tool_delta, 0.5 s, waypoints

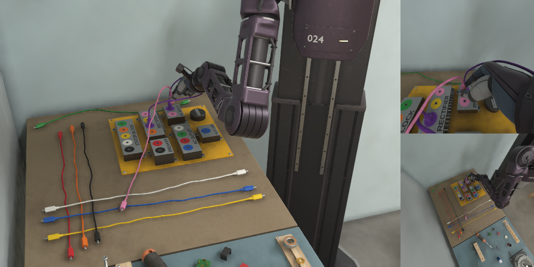R -91 740 1340, -64 76 4, 7 0 100, 1, tips 13 30 104, 13 50 106, 5 38 52, -8 36 47, -18 35 43. Base. Camera 829, -1 55 84, 100 1 0

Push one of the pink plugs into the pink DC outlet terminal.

R482500520499505499499t501513495i502487496m500500500r500500500l500500500 B500500500
